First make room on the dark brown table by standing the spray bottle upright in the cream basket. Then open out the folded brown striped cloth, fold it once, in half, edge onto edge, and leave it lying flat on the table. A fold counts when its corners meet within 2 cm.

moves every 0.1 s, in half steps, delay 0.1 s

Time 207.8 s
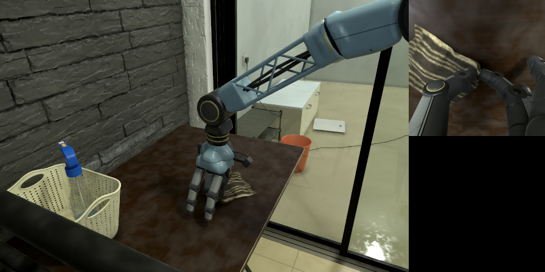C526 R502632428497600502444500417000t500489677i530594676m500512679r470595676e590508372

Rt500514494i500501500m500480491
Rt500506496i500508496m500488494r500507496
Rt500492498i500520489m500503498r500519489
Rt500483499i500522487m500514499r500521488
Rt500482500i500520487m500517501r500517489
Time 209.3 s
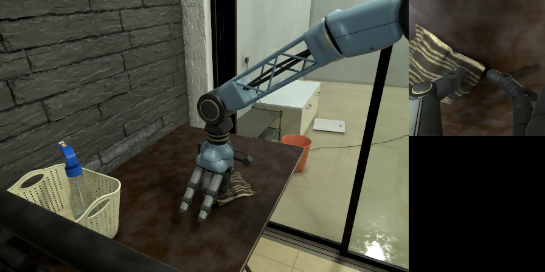C526 R502630428497600502444500417034t500470676i530625657m500528678r470625657e590507372

R517464509504516501500
R524478512504526503500
R529492517506532503500
R533502518506534503500
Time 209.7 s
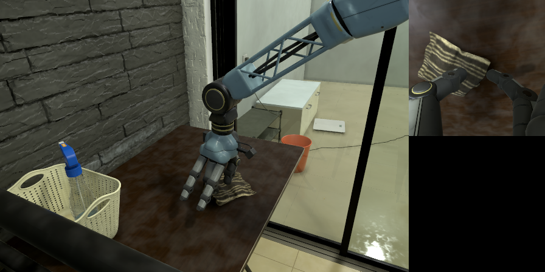C526 R506624430496600505432501426034t500470676i530625657m500528678r470625657e591498371

R531502518508534503500e497472481
R531502518507534505500e495474481
R531500518507534505500
R533504518508534503500
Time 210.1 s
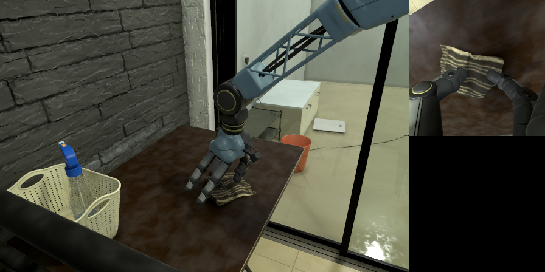C526 R512625434495599511416502446034t500470676i530625657m500528678r470625657e591492368

R531502518508532503500
R530502515508530503500
R529502517506530503500
R524502514506526501500
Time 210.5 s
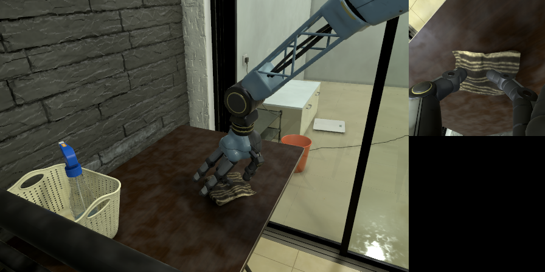C526 R519625438495598517406502467034t500470676i530625657m500528678r470625657e591488365

R519500509504520501500
R513500506504514501500
R509500506502510500500
R504500503
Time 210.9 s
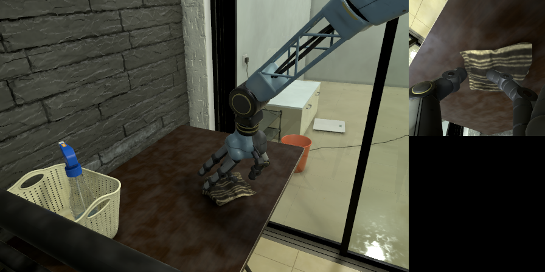C526 R522626440497598521402501480034t500470676i530625657m500528678r470625657e590487362

hold
hold
R500500500
R500502498
R501510496500496500500
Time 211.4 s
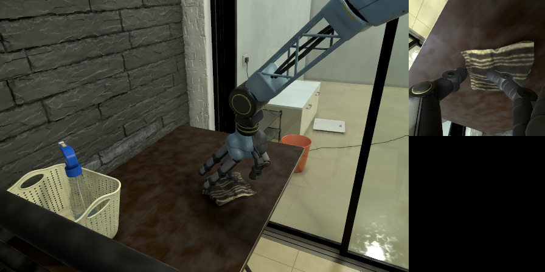C526 R523626440498598521402502481034t500470676i530625657m500528678r470625657e590487362

R499518492498492502500
R498528489496488499500
R500534490496488499500
R499534492496490499500
